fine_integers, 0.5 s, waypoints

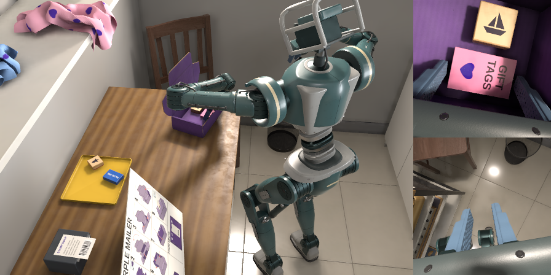R 398 -216 1002, 34 0 -94, -1 -100 0, 28. L 424 227 842, 32 23 -92, 57 -82 0, 96. Base. Camera -844 921 2009, 65 -34 -68, -48 -87 -2
39817,-21562,100209,-30930,87,-5465,2832,42434,22688,84151,-28301,-8806,-5768,9582,0,0,0

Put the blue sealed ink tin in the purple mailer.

39822,-21562,100213,-30930,89,-5465,2832,41925,23703,90719,-28329,-8845,-5787,9582,-8,-15,3
